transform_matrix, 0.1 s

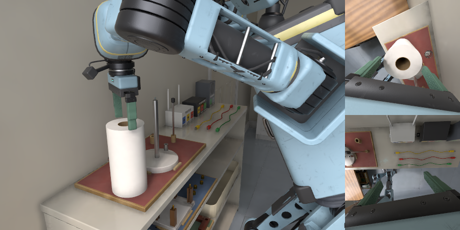R 324 -380 365, 0 0 -100, 0 -100 0, 110. L 475 217 229, 0 0 -100, 69 -72 0, 110. Base. Camera 168 808 446, 27 -91 -30, -96 -28 -1
right matrix: 1.000 0.002 0.001 0.324 0.002 -1.000 0.004 -0.380 0.001 -0.004 -1.000 0.365; gripper: 0.110
left matrix: 0.721 0.693 -0.004 0.475 0.693 -0.721 0.000 0.217 -0.003 -0.003 -1.000 0.229; gripper: 0.110
base: 0.000 0.000 0.000

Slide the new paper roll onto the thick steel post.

left matrix: 0.722 0.692 -0.003 0.476 0.692 -0.722 0.000 0.217 -0.002 -0.002 -1.000 0.197
